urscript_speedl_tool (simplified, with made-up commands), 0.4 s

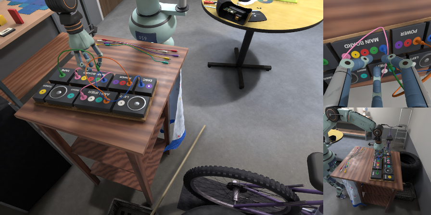R -311 492 638, 10 99 -9, 59 -13 -80, 24, tips 0 -20 147, 17 10 147, -18 10 147. Base. Camera 1478, -4 77 63, 100 5 0

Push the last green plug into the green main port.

speedl(in_tool([0.001, -0.002, 0.007, -0.27, 0.00, 0.00]), a=5)
rq_move(212)
set_thumb([0.000, 0.000, 0.000])
set_index([0.000, 0.000, 0.000])
set_middle([0.000, 0.000, 0.000])
set_base([0.000, 0.000, 0.000])
